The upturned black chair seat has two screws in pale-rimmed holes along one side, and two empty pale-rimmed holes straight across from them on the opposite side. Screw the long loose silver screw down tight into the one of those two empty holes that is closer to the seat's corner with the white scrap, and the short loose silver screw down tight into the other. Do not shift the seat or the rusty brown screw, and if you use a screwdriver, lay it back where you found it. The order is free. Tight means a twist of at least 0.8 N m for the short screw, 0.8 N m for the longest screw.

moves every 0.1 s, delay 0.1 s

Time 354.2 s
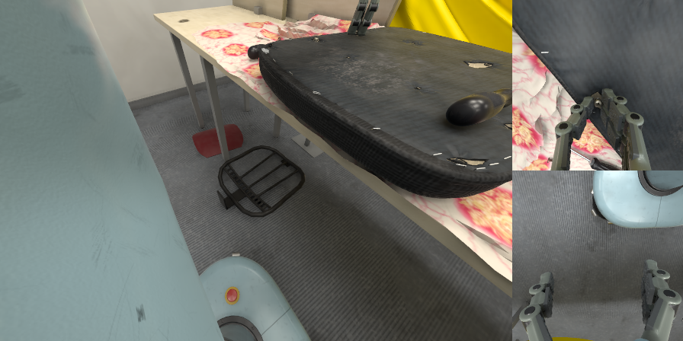C552 R560587195501600501445500584104e493541151 L567529392500600500457500410011e513490336

L499501499500562500500
L499501499500563500500
L499500499500563501500
L499500499500562501500
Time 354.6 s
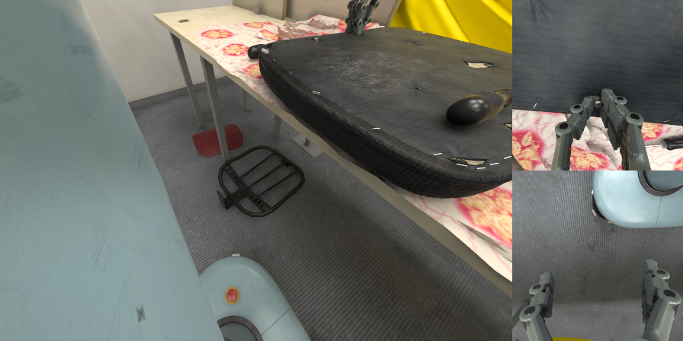C552 R560587195501600501445500584104e493541151 L567529392500600499403500477010e514489336

L498501499500562500500
L498501499500562500500
L498501499500562500500
L498500500500563501500
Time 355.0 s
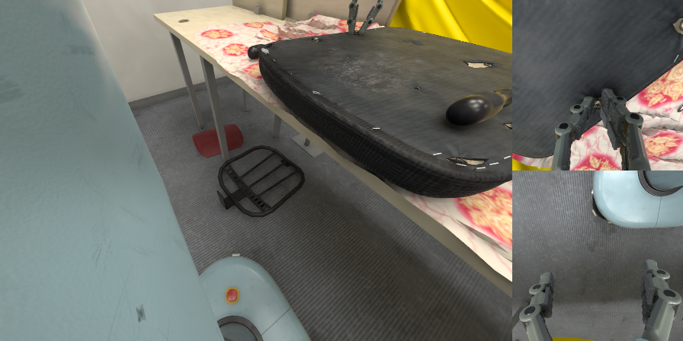C552 R560587195501600501445500584104e493541151 L567530392500600500421500561010e514489336

L498500500500563501500
L498501500500562501500
L498501500500562500500
L498501500500562500500
